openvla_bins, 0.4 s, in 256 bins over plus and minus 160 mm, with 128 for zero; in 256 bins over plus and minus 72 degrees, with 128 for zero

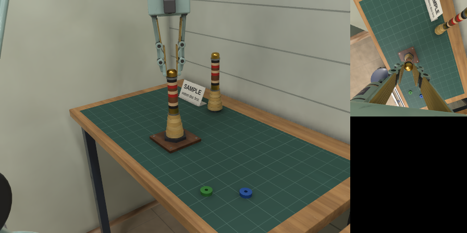R -12 -154 1006, 4 91 42, 100 -8 6, 30. Camera 1343, -4 -91 -42

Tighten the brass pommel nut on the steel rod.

128 128 128 131 185 155 27
